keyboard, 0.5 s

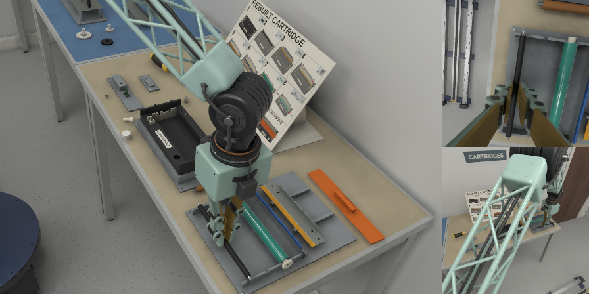R 70 769 594, 0 100 0, 86 0 51, 11. Base. Camera 818, 6 66 75, 100 -8 0

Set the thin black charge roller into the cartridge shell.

> a21 r54 w75 x3
